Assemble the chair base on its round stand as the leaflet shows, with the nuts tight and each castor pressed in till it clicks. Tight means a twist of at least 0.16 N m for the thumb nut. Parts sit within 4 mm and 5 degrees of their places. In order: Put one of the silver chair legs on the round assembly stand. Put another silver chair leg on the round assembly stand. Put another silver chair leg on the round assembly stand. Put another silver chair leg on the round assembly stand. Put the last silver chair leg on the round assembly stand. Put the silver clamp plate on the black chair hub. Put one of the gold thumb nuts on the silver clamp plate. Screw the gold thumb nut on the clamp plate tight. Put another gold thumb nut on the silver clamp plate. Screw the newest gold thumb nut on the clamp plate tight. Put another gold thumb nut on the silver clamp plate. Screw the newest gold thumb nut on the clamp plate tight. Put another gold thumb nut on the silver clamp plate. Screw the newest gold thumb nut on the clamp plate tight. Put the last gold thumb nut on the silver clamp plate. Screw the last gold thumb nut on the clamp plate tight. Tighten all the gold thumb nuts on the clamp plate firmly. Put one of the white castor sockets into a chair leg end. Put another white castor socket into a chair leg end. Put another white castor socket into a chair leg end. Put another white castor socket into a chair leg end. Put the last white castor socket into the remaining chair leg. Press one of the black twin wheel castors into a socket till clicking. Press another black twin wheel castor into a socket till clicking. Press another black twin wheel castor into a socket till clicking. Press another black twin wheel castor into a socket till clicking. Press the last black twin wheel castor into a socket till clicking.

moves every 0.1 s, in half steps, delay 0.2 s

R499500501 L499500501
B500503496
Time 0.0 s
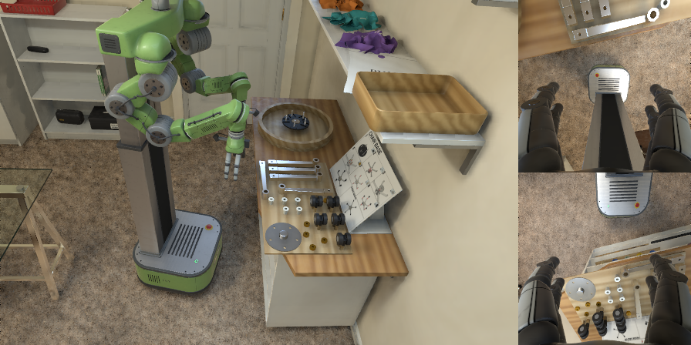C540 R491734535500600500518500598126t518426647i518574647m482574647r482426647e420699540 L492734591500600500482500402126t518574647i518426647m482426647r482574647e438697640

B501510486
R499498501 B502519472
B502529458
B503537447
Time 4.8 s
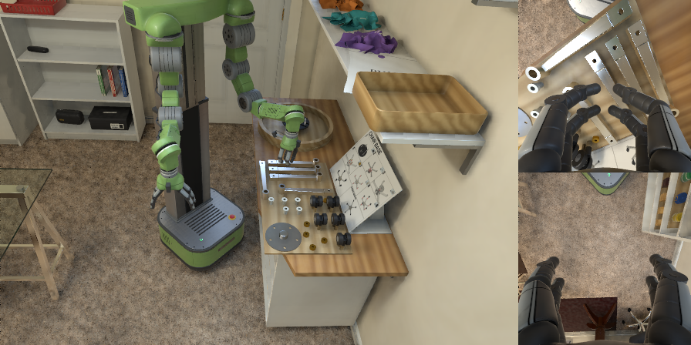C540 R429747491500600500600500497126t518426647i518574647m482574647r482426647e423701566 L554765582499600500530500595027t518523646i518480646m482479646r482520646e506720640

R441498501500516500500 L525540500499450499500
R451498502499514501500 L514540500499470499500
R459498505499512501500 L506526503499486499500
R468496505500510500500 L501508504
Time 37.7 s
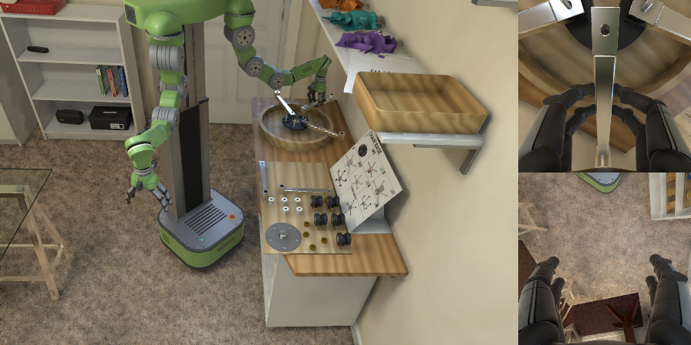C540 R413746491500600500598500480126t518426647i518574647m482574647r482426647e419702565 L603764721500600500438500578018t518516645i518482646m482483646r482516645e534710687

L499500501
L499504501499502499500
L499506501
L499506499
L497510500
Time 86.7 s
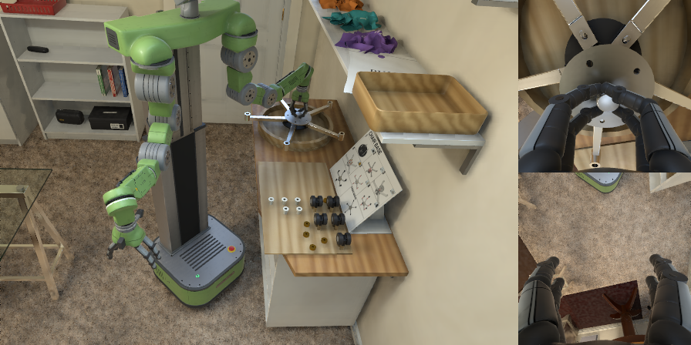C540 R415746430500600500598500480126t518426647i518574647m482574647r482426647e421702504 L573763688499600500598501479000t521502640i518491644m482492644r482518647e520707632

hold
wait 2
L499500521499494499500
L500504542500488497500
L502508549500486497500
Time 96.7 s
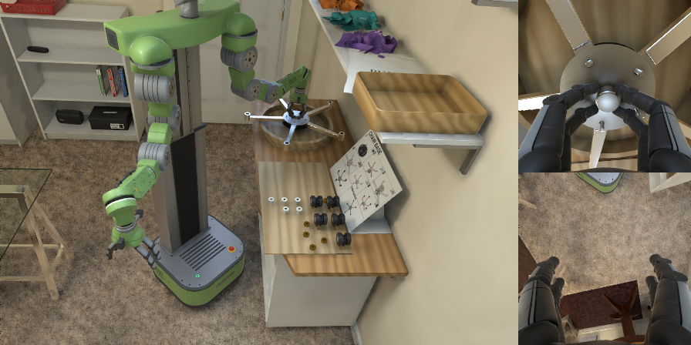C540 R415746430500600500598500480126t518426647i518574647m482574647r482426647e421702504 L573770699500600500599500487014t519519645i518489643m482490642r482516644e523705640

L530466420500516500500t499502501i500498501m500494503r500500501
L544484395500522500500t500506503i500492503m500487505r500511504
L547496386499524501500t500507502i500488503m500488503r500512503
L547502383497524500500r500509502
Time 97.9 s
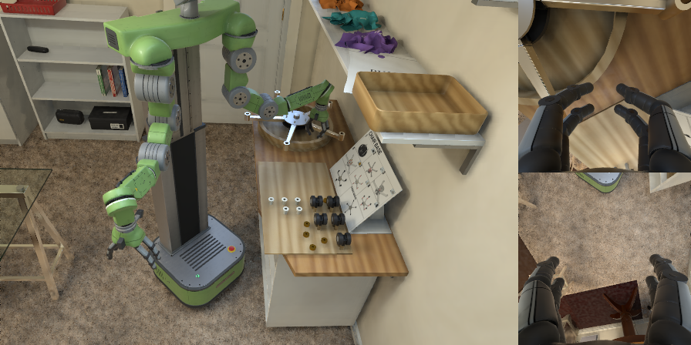C540 R414746429500600500598500480126t518426647i518574647m482574647r482426647e421702504 L594762636500600500582500443032t518524646i518476647m482476647r482523647e522710611

L504498381499528501500
L501498381497528500500
L497498380497528500500
L494498380497528500500
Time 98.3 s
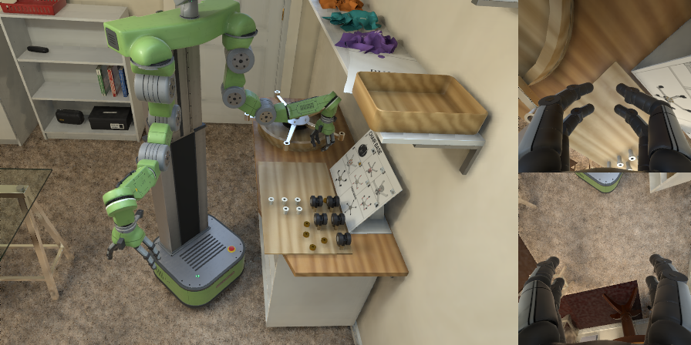C540 R414746429500600500598500480126t518426647i518574647m482574647r482426647e421702504 L596762610500600501568501427032t518524646i518476647m482476647r482523647e520711602

L490498381497528500500
L484498381499528499500
L480500383499528499500
L476498384497528500500
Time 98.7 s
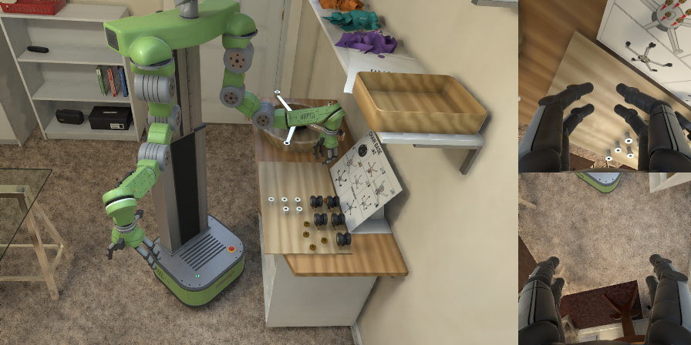C540 R414746429500600500598500480126t518426647i518574647m482574647r482426647e421702504 L595762583500600501551501414032t518524646i518476647m482476647r482523647e520711595

L472498383497528500500
L470498384497528500500
L466500386497528500500
L461498389497526500500
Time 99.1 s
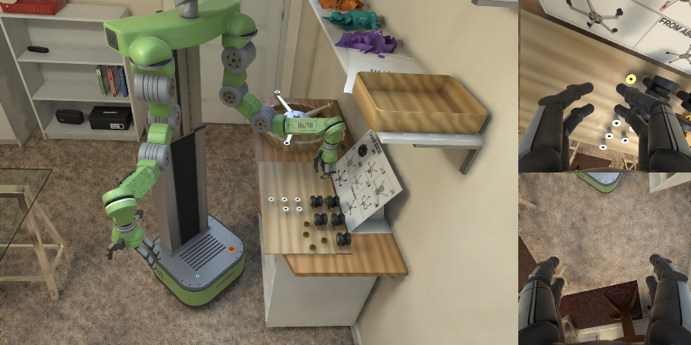C540 R414746429500600500598500480126t518426647i518574647m482574647r482426647e421702504 L590762557500600501532500405032t518524646i518476647m482476647r482523647e520711587

L456498390499526501500
L452498392499526501500
L451500396497524500500
L451506404497522500500
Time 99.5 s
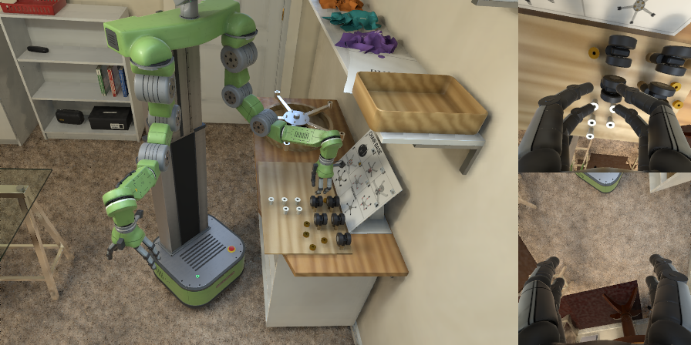C540 R414746429500600500598500480126t518426647i518574647m482574647r482426647e421702504 L581762532500600501512501401032t518524646i518476647m482476647r482523647e520709577

L459512421499520499500
L474524449499512499500
L487526476497506500500
L496514493
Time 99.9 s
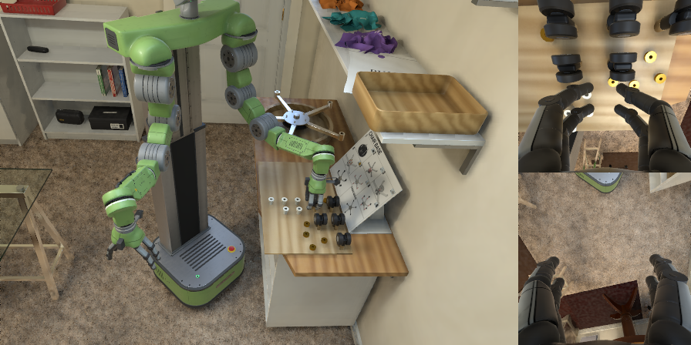C540 R414746429500600500598500480126t518426647i518574647m482574647r482426647e421702504 L571764512500600501495501400032t518524646i518476647m482476647r482524647e519708568

L500504503
hold
L500500503
hold
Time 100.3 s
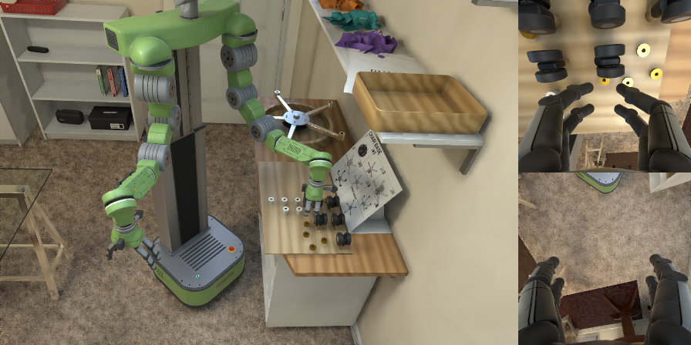C540 R414746429500600500598500480126t518426647i518574647m482574647r482426647e421702504 L570768510500600500494500400032t518524646i518476647m482476647r482524647e519709568

hold
hold
hold
hold
hold
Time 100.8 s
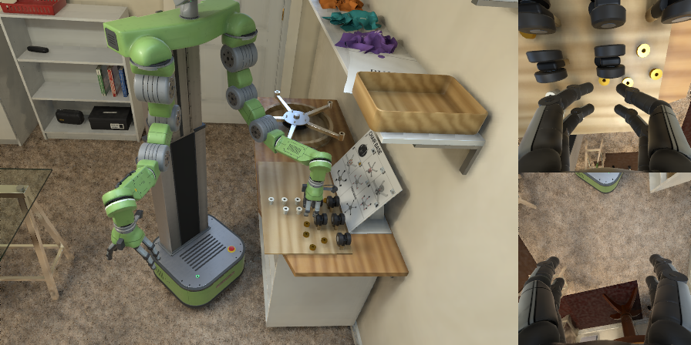C540 R414746429500600500598500480126t518426647i518574647m482574647r482426647e421702504 L570768510500600500494500400032t518524646i518476647m482476647r482524647e519709568

L500498506
hold
L501500504
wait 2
L501518501t500498500i500502500m500502500r500498500
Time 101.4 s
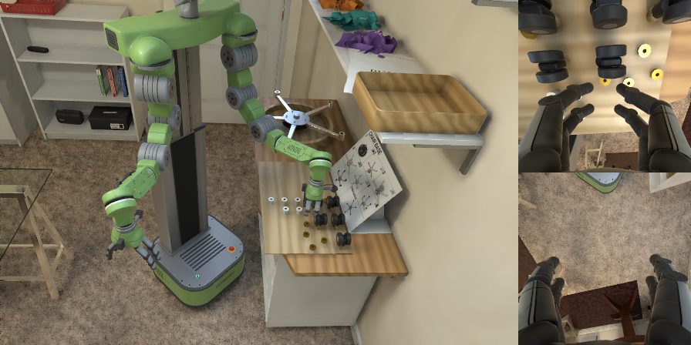C540 R414746429500600500598500480126t518426647i518574647m482574647r482426647e421702504 L571768511500600500494500400032t518524646i518476647m482476647r482524647e519709568

L503538500t500495500i500505500m500505500r500496500
L504554501t500499500i500501500m500501500r500499500
L501560501500500500500t500490497i500516495m500515495r500484495
L500560503t500499500i500502500m500502500r500498500
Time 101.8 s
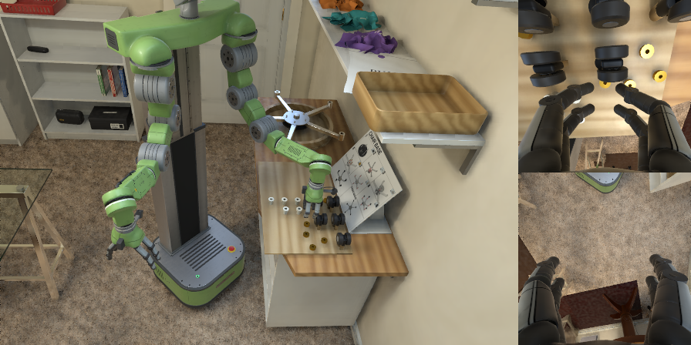C540 R414746429500600500598500480126t518426647i518574647m482574647r482426647e421702504 L571773510500600500494500400026t518521646i518478647m482479647r482521647e520710568

L499554504t500491497i500513496m500513496r500487496
L500542503t500503501i500495502m500495502r500505502
L497530503
L499514501t500505502
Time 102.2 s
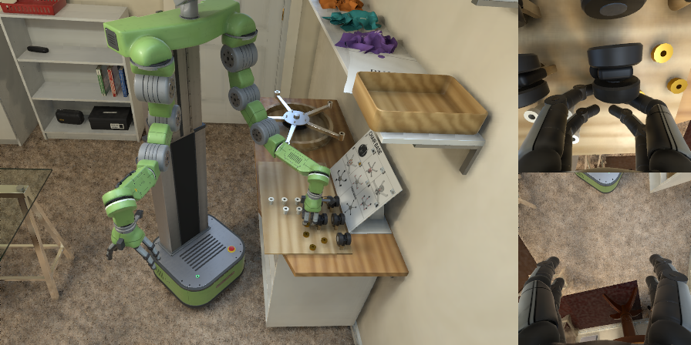C540 R414746429500600500598500480126t518426647i518574647m482574647r482426647e421702504 L571786510500600501494501400011t518515645i518488644m482488644r482512644e521712567

Lr500504501
hold
hold
Lt500496500i500504500m500504500r500495500
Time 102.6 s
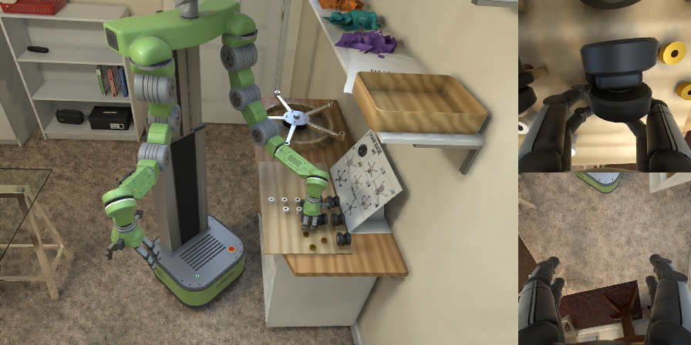C540 R414746429500600500598500480126t518426647i518574647m482574647r482426647e421702504 L571789510500600500494500400022t518519646i518482646m482481646r482519646e521712567

Lr500495500
Lt500496500i500504500
Lt500496500i500504500m500504500r500495500
Lt500496500i500504500m500504500r500495500
Lt500496500i500504500m500504500r500495500
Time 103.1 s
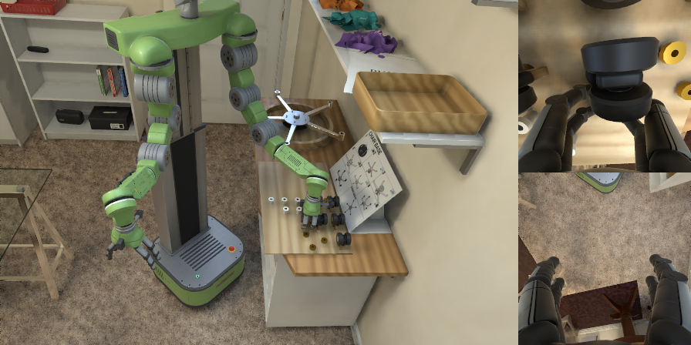C540 R414746429500600500598500480126t518426647i518574647m482574647r482426647e421702504 L571789510500600500494500400013t518515646i518486646m482485646r482514646e520712567

Lt500496500i500504500m500504500r500495500
Lt500496500i500504500m500504500r500495500
Lt500496500i500504500m500504500r500495500
Lt500496500i500505500m500504500r500495500
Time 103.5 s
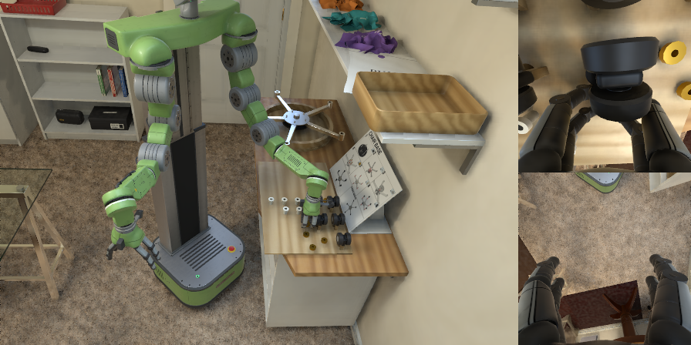C540 R414746429500600500598500480126t518426647i518574647m482574647r482426647e421702504 L571789510500600500494500400004t518510646i518489646m482489646r482509647e520712567

Lt501500500i500505500m500499500
Lt500498499i500504498m500503498r500496498
L500488503t500496498i500506497m500507497r500493496
L500464503m500507497
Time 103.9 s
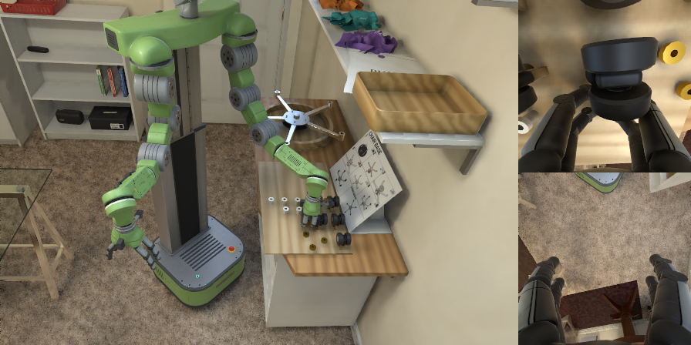C540 R414746429500600500598500480126t518426647i518574647m482574647r482426647e421702504 L571789510500600500494500400000t519508647i518493647m482491647r482506647e521712567

L501432501i500506497m500507498r500493497
L500402503
L503390514500490500500
L506396537501472501500
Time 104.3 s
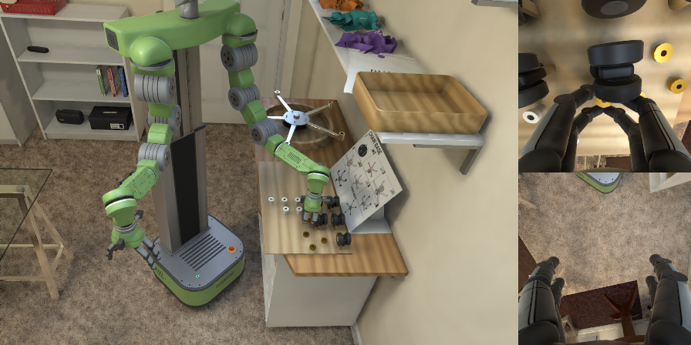C540 R414746429500600500598500480126t518426647i518574647m482574647r482426647e421702504 L571779510500600500494500400000t518507646i518494646m482492646r482505646e519711568

L509424568501450501500
L512462599501426501500
L514490617501412501500i500505498
L516498621501408501500
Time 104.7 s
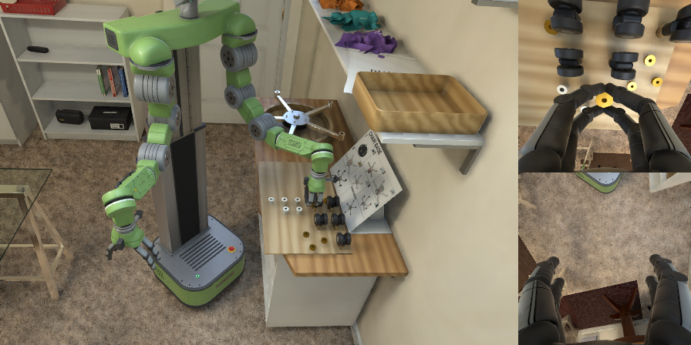C540 R414746429500600500598500480126t518426647i518574647m482574647r482426647e421702504 L573760521501600499522499402000t518507646i518494646m482493646r482505646e517710576

L513500619501408501500
L511500612501406501500
L507500605503406503500
L504502602503408503500
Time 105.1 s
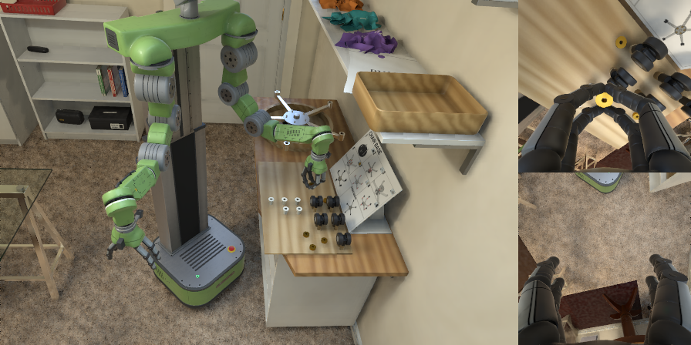C540 R414746429500600500598500480126t518426647i518574647m482574647r482426647e421702504 L576759546501600499579499438000t518507646i518494646m482493646r482505646e511715588

L504502599501408501500
L504500596503408500500
L503500595503406500500
L502500592501406501500
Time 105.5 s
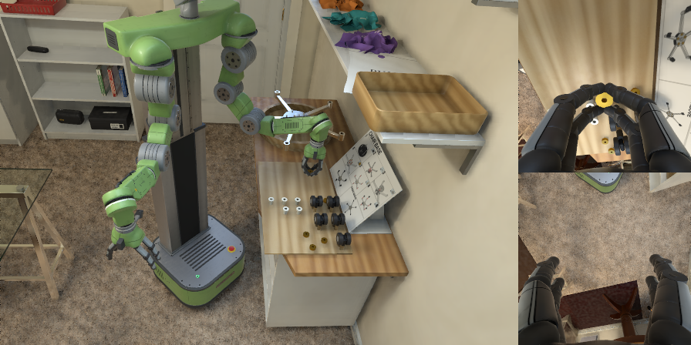C540 R414746429500600500598500480126t518426647i518574647m482574647r482426647e421702504 L577759567500600499600500503000t518507646i518494646m482493646r482505646e507718595

L504500588501408501500
L504500585501408501500
L505500586503408500500
L507500585503408500500
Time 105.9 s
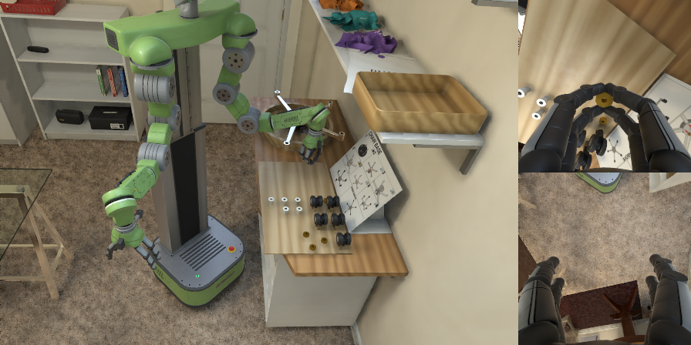C540 R414746429500600500598500480126t518426647i518574647m482574647r482426647e421702504 L577759587500600499575501567000t518507646i518494646m482493646r482505646e505720599

L507500585501410501500
L507498585500410500500e512500517
L508498586501408499500e513498515
L508498586503410500500
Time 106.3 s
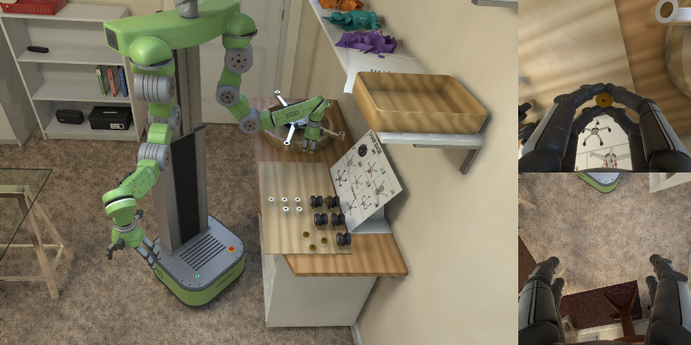C540 R414746429500600500598500480126t518426647i518574647m482574647r482426647e421702504 L579760605500600499514501599000t518507646i518494646m482493646r482505646e506721602

L508500589501410501500
L508500592500410500500
L508498597501408499500
L508498600503408500500
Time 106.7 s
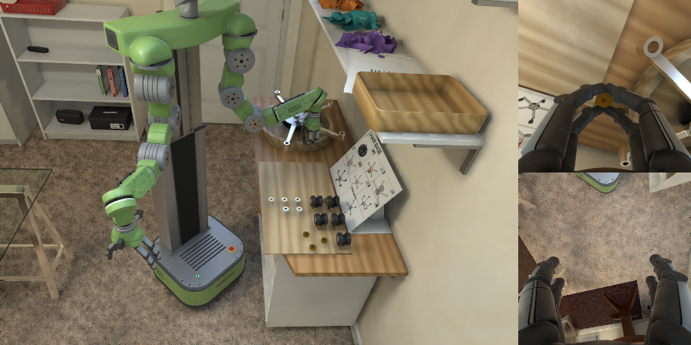C540 R414746429500600500598500480126t518426647i518574647m482574647r482426647e421702504 L581760624500600499448500585000t518507646i518494646m482493646r482505646e511721607

L508498603501410501500
L505498606500410500500
L503498612501410499500
L500498617503410500500
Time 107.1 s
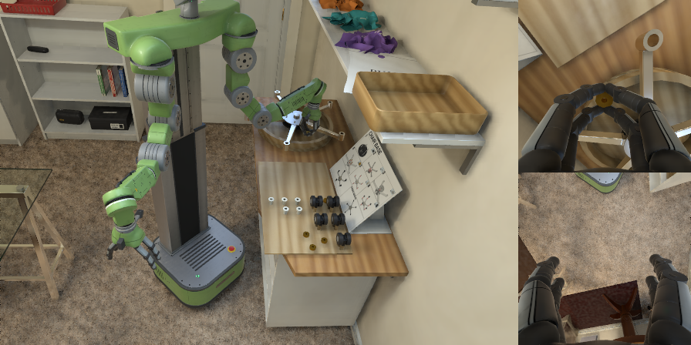C540 R414746429500600500598500480126t518426647i518574647m482574647r482426647e421702504 L583759646499600499405500532000t518507646i518494646m482493646r482505646e518720616

L496498619503412500500
L493496619501416499500
L491498617501420499500
L491502612503424500500
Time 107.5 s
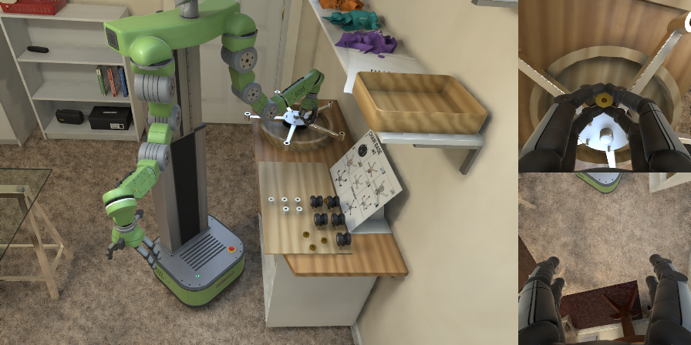C540 R414746430500600500598500480126t518426647i518574647m482574647r482426647e421702504 L583760672499600499406499465000t518507646i518494646m482493646r482505646e525716629

L493510591503438500500
L496520558503460497500
L498520528503480497500
L500510508
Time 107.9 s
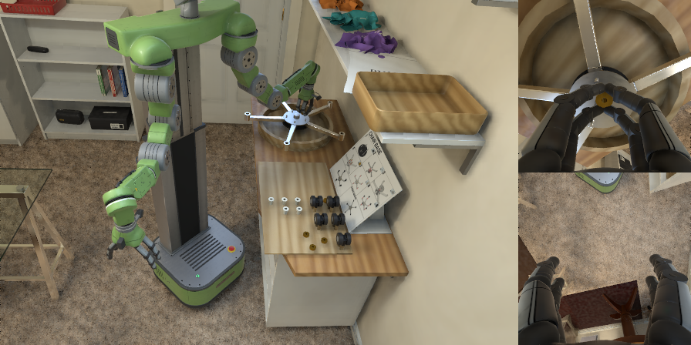C540 R414746430500600500598500480126t518426647i518574647m482574647r482426647e421702504 L581762694499600499435499424000t518507646i518494646m482493646r482505646e528709640

L500502500
L499500499501500499500
hold
hold
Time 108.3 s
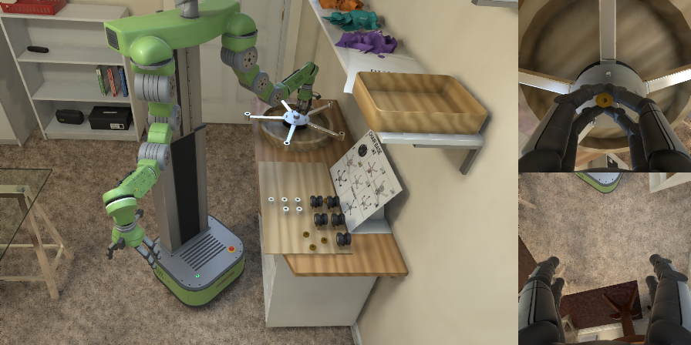C540 R414746430500600500598500480126t518426647i518574647m482574647r482426647e421702504 L581764696500600500440500420000t518507646i518494646m482493646r482505646e528709641

hold
L499498499
L496498496
L496498496
hold
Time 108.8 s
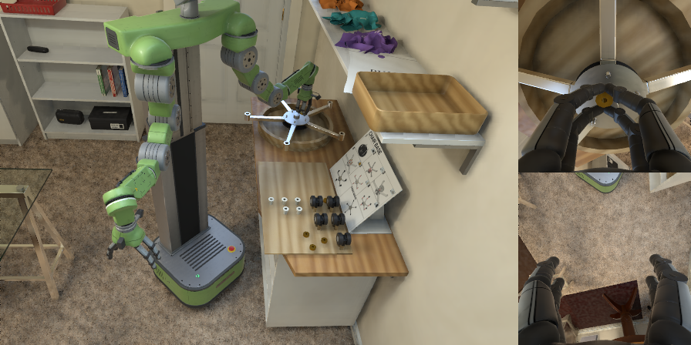C540 R414746430500600500598500480126t518426647i518574647m482574647r482426647e421702504 L581764696500600500440500420000t518507646i518494646m482493646r482505646e528710641

hold
L506500491500486500500
L513504484500470500500
L517506480500462500500
